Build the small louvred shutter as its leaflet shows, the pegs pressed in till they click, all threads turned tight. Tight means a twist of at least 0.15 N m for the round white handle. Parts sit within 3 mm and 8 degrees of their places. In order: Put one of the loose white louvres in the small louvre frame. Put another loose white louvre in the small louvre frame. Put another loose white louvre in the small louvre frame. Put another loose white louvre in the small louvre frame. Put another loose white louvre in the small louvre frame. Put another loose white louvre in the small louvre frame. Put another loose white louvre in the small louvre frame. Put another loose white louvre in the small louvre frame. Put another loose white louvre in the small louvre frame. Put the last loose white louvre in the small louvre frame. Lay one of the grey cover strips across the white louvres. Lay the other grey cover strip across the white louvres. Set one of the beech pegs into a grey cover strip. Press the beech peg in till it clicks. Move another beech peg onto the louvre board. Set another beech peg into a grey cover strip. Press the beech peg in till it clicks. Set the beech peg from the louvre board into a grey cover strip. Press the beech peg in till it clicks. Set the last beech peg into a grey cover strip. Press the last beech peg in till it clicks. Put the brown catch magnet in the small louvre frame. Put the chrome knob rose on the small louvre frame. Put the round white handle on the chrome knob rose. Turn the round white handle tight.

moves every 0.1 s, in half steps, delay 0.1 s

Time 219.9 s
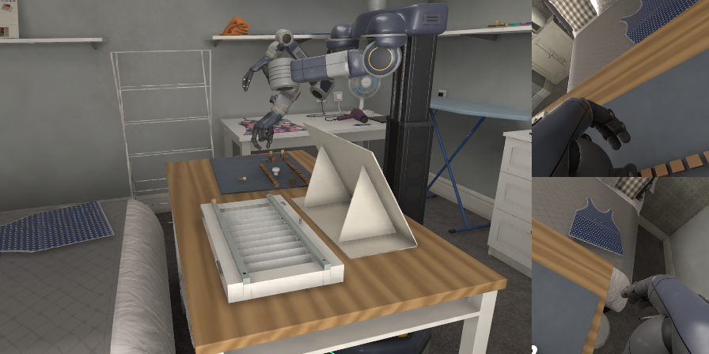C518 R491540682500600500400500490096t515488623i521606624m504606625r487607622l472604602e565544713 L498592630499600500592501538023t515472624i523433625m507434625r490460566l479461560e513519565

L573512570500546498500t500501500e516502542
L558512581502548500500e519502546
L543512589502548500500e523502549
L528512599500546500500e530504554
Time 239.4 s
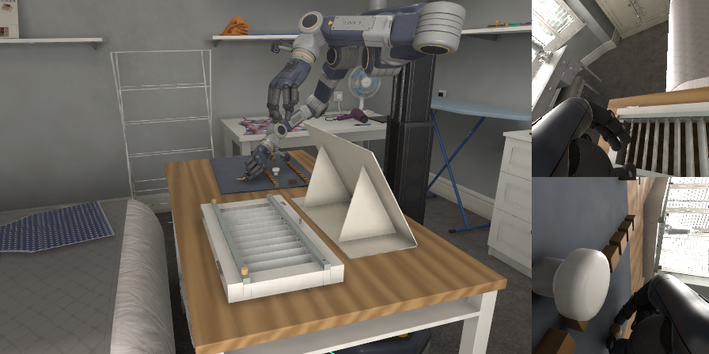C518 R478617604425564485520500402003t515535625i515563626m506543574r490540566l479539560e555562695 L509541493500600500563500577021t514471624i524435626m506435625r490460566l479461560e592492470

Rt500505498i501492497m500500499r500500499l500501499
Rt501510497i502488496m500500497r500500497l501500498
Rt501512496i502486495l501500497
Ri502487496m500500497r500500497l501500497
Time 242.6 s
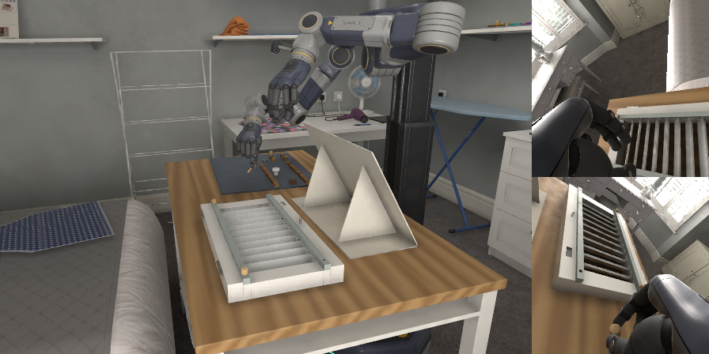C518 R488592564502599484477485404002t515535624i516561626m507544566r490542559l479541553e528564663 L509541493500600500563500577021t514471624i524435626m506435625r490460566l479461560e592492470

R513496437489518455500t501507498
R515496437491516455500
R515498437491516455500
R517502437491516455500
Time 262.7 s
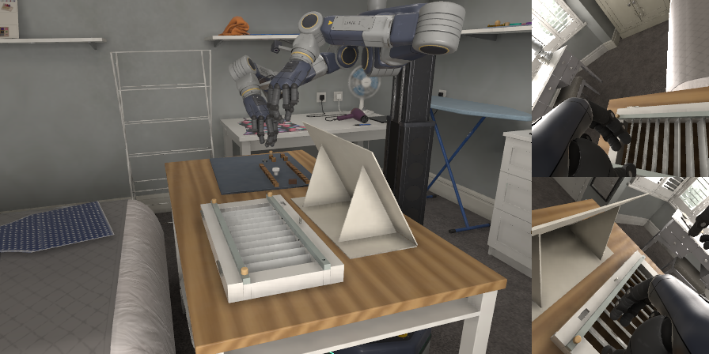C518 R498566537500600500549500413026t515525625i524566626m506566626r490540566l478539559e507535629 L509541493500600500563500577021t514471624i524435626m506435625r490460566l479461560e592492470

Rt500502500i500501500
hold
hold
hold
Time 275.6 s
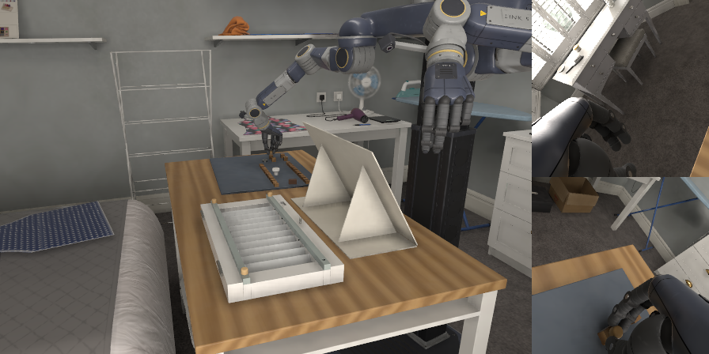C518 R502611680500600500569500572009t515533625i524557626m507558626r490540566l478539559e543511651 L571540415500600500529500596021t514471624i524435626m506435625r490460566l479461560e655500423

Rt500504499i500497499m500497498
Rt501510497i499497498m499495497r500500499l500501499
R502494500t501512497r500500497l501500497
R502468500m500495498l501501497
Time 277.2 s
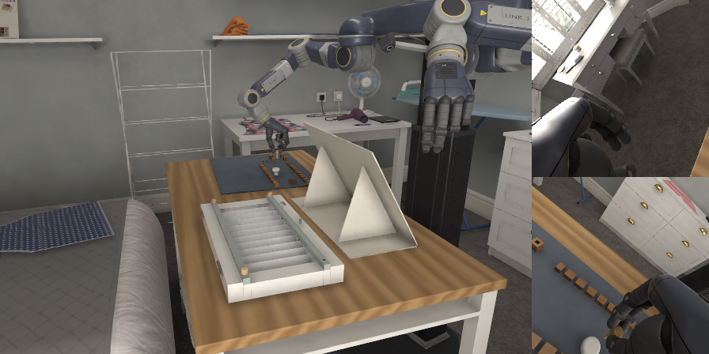C518 R509594618500600500596500527006t515535624i523555625m507557626r490542557l478542551e535504647 L571540415500600500529500596021t514471624i524435626m506435625r490460566l479461560e655499423

R517498368498532500500e460534471
R516496370498532500500
R518496370498532498500
R517496368498532498500
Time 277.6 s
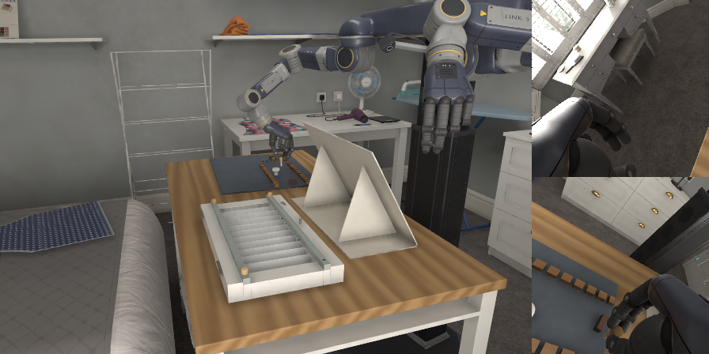C518 R512594586500600501600500500006t515535624i523555625m507557626r490542556l478542551e523512639 L571540415500600500529500596021t514471624i524435626m506435625r490460566l479461560e655500423

R515496368498532500500
R515496368498532500500
R517494368498532500500
R518494370498534500500
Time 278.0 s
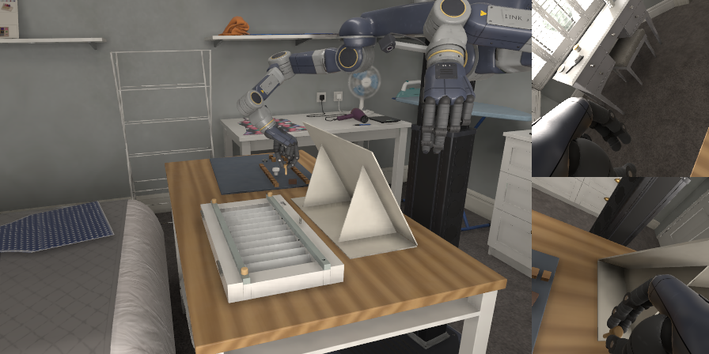C518 R515593560500600501598500479006t515535624i523555625m507557626r490542556l478542551e515516630 L571541415500600500529500596021t514471624i524435626m506435625r490460566l479461560e655500423

R516496370498534502500
R515496368498532500500e463522425
R517496368498532500500e469524422
R515496368496532501500e472516415
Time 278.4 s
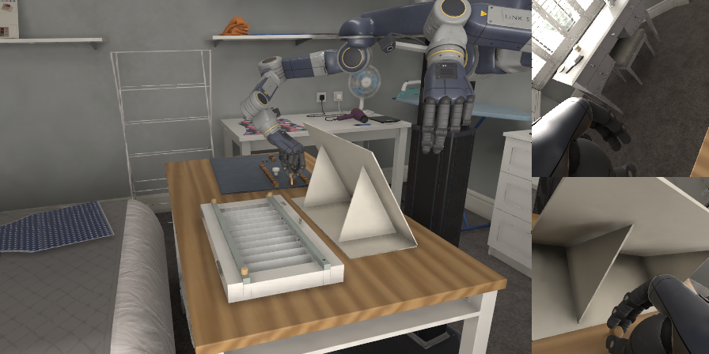C518 R518592531500600501590500456006t515535624i523555625m507557626r490542556l478542551e505520614 L571541415500600500529500596021t514471624i524435626m506435625r490460566l479461560e655500423

R515496368496532501500e475506409
R516494370498534502500e480504404
R516494370498534502500e486498403
R516494370498532500500e493496396
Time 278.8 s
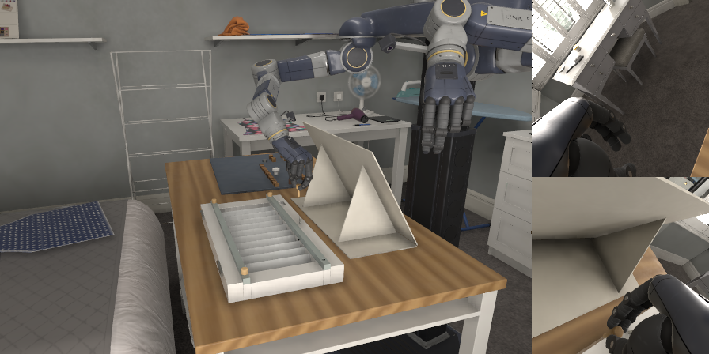C518 R521590502500600501576500435006t515535624i523555625m507557626r490542556l478542551e500521594 L571541415500600500529500596021t514471624i524435626m506435625r490460566l479461560e656500423

R514496371498532500500e501494395
R513496369496532503500e510494389
R515496368496532503500
R516494370498532502500
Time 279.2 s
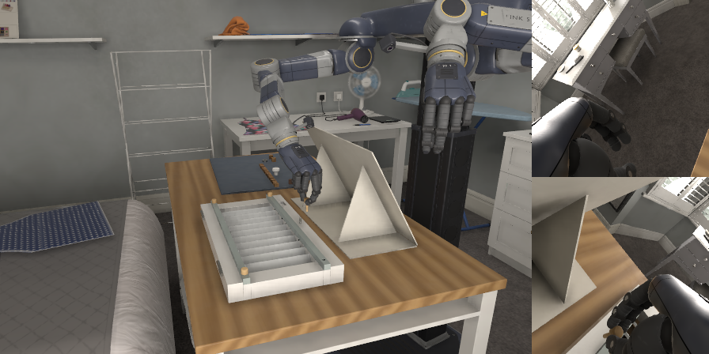C518 R524589473500600501559500419006t515535624i523555625m507557626r490542556l478542551e499520570 L571541415500600500529500596021t514471624i524435626m506435625r490460566l479461560e656500423

R514496371498534502500
R514506375496534501500
R514516385496532501500
R510528414498524502500
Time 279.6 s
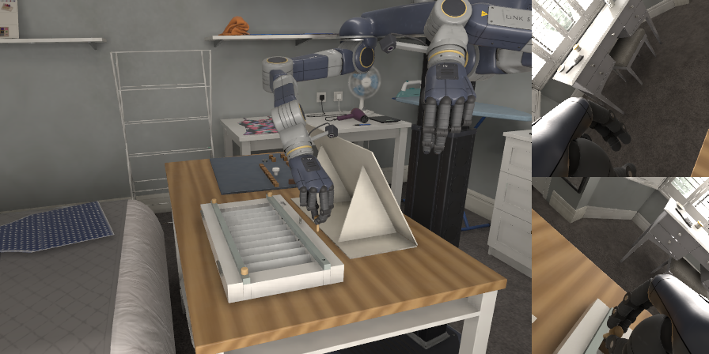C518 R527590445501600501537500407006t515535624i523555625m507557626r490542556l478542551e508518546 L571541415500600500529500596021t514471624i524435626m506435625r490460566l479461560e656500423

R504532447498516502500i499496499
R501522478498510502500
R497508496t500512496m499493497
Rt500510497i500497499
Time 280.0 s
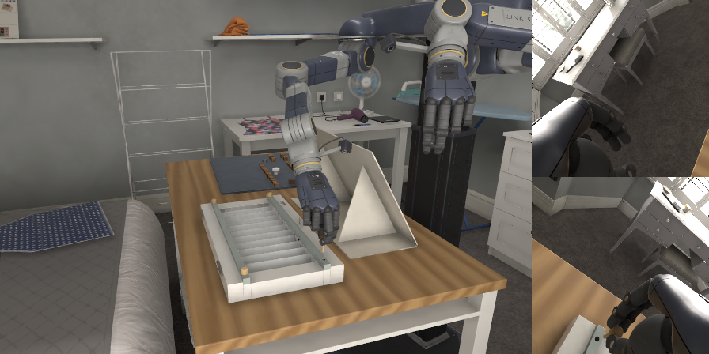C518 R528595435500600501527501404006t515535624i524555626m507557626r490542556l478542551e517521533 L571541415500600500529500596021t514471624i524435626m506435625r490460566l479461560e655500423

Rt500509497m499494497
hold
hold
hold
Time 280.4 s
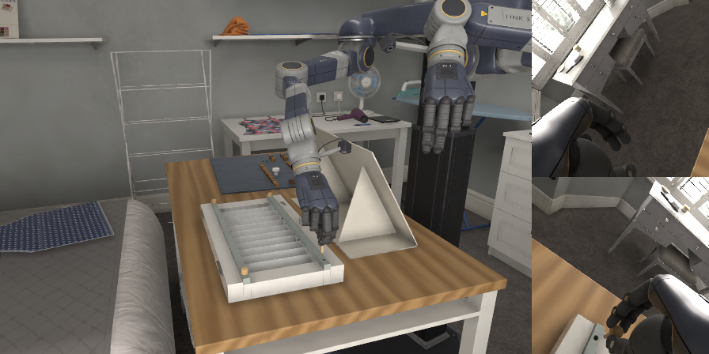C518 R528595435500600500527500404006t515535624i524555626m506557626r490542556l478542551e517521533 L571541415500600500529500596021t514471624i524435626m506435625r490460566l479461560e655500423

hold
hold
R505508505500500498500
R507516507499500494500
R505516505
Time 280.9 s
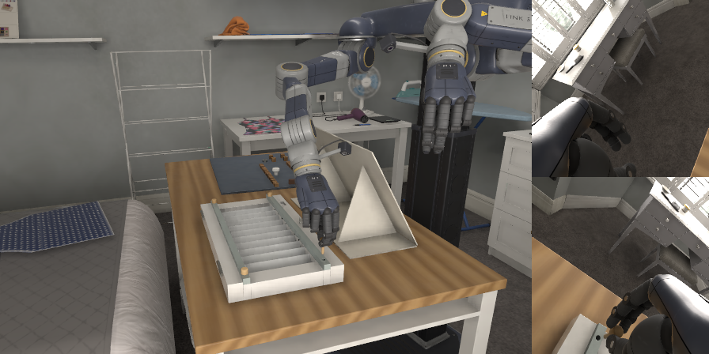C518 R529597435501600500527500404006t515535624i524555626m506557626r490542556l478542551e518522533 L571541415500600500529500596021t514471624i524435626m506435625r490460566l479461560e655500423

R501512504
R502510502
R502510502
R501512504
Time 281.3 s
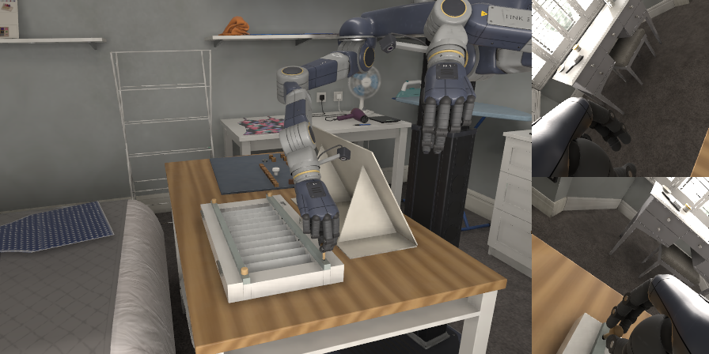C518 R529600435503600500527499404006t515535624i524555626m506557626r490542556l478542551e518525533 L571541415500600500529500596021t514471624i524435626m506435625r490460566l479461560e655500423

R501514504
R501516504
R501514504
Rt500511497i499496499
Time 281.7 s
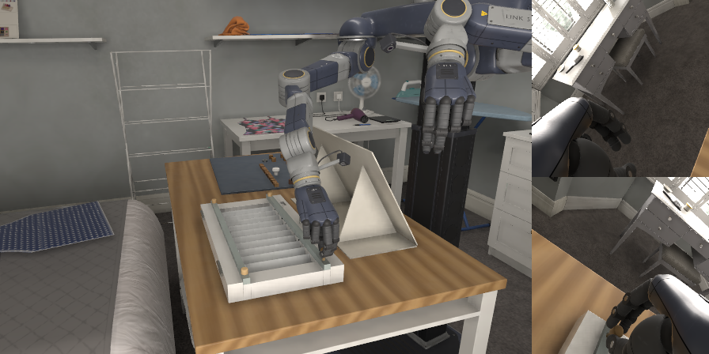C518 R529603435503600500527499404006t515535624i524555625m506557625r490542556l478542551e519527533 L571541415500600500529500596021t514471624i524435626m506435625r490460566l479461560e655500423

Rt500512496m500493497
Rt500513496i498495498m500492497
R501502504
R501502504502500500500t500510497i499496498m499494497
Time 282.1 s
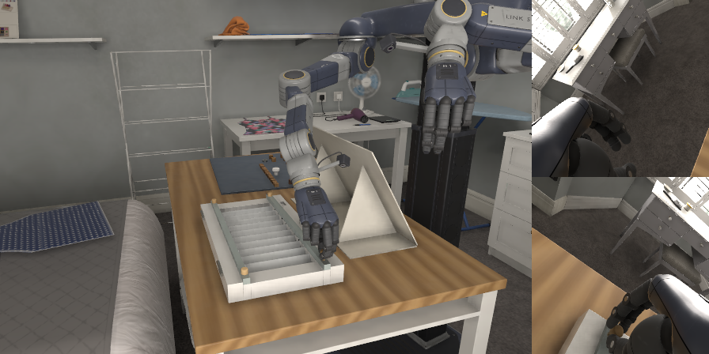C518 R529604435503600500527499404006t515536624i524555626m507558626r490542556l478542551e520527533 L571541415500600500529500596021t514471624i524435626m506435625r490460566l479461560e655500423

Rt500503499i500499500m500498499
Rt500499500i500501500m500501500
Rt500498500i500502500m500502500
Rt500497500i500503500m500503500
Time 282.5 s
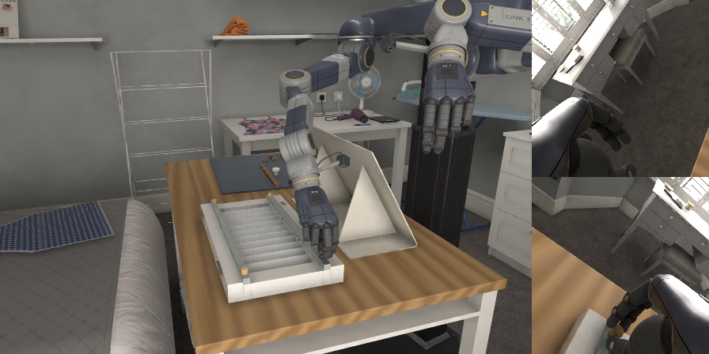C518 R529604435503600501527500404008t515534624i524556626m506559626r490542556l478542551e520528533 L571541415500600500529500596021t514471624i524435626m506435625r490460566l479461560e655500423

Rt500496500i500504500m500504500
Rt500494500i500509500m500506500r500500503l501498502
Rt500497500m500504500r500499504l501497503
Ri500505500r500498507l500499504
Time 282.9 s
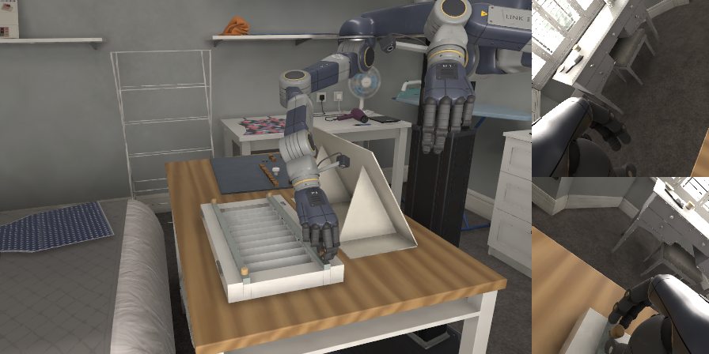C518 R529604435503600501527500404020t515529624i524563625m506565626r490542558l478540552e520528533 L571541415500600500529500596021t514471624i524435626m506435625r490460566l479461560e655500423

Rr500500504l500499503
Rr500500503
R501494504r500500502l501500502
R501490504r500500502l501500502
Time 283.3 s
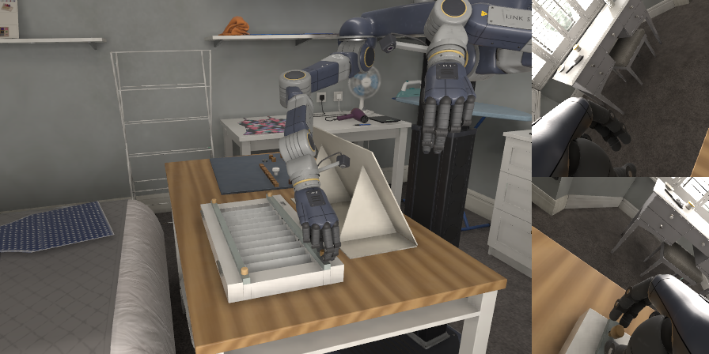C518 R529604435503600501527500404022t515528624i524566625m506565626r490541563l478539556e520528533 L571541415500600500529500596021t514471624i524435626m506435625r490460566l479461560e655500423

R503480504499500504500r500500502
R501470504499500506500l500500502
R488478516r500499501
R478494529
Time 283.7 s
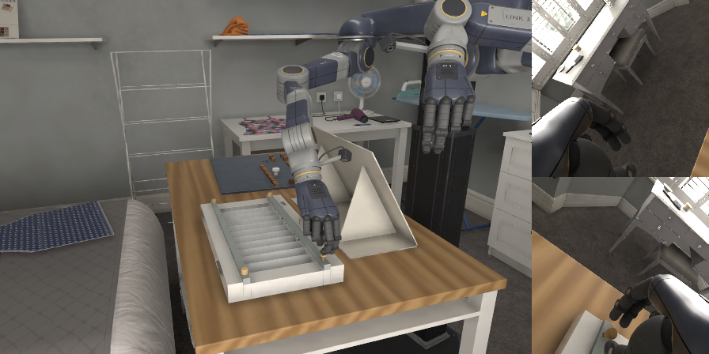C518 R528600436500600500527500404022t515529624i524566625m506566626r490541565l478539558e518524533 L571541415500600500529500596021t514471624i524435626m506435625r490460566l479461560e655500423

R483504523
R494508511
R501510506
R501512506
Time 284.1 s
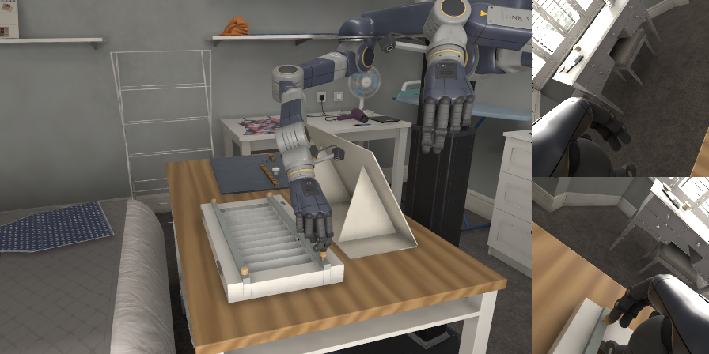C518 R525601439500600500527500404022t515529624i524565625m506566626r490540566l478539559e515524537 L571541415500600500529500596021t514471624i524435626m506435625r490460566l479461560e655500423

R501516506
R501518506i499500500
R501522506
R499524506i500501501
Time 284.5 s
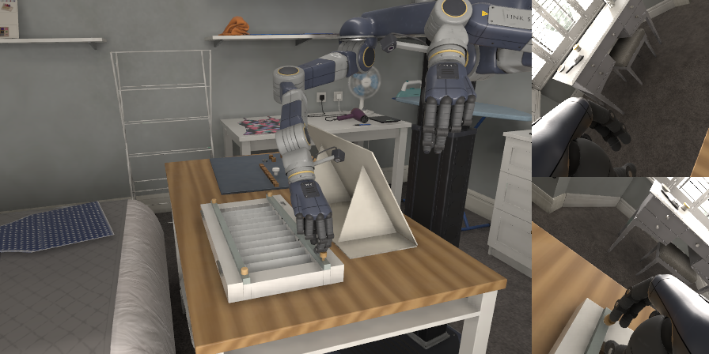C518 R526601439501600499527499404021t515529624i523564625m506566626r490540566l478539559e515525537 L572541415500600500529500596021t514471624i524435626m506435625r490460566l479461560e655500423

R497526508i500502501
R497524510i500502501
Ri500502501
hold
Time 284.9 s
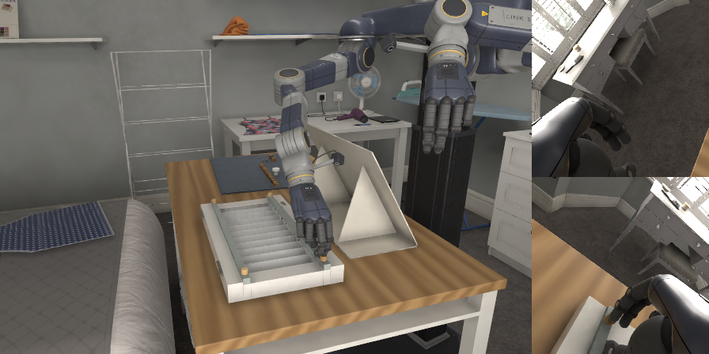C518 R526603439501600499527499404022t515529624i524565625m506566626r490540566l478539559e516527537 L572541415500600500529500596021t514471624i524435626m506435625r490460566l479461560e655500423

hold
hold
R499508506i500501501
R501496504
R500474502
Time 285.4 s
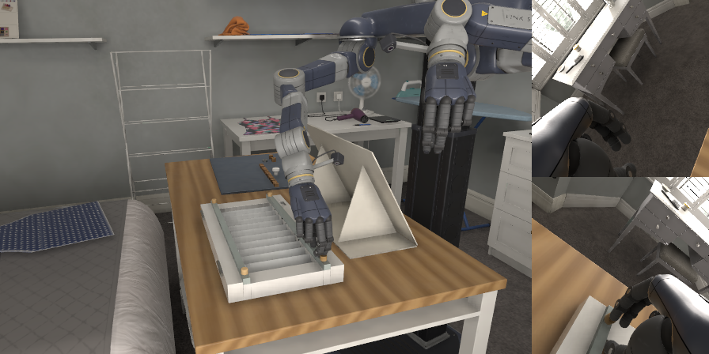C518 R525603439501600499527499404022t515529624i524566625m506566626r490540566l478539559e516526537 L572541415500600500529500596021t514471624i524435626m506435625r490460566l479461560e655500423

R502450500
R502440502i500499499
R503446504
R503466504
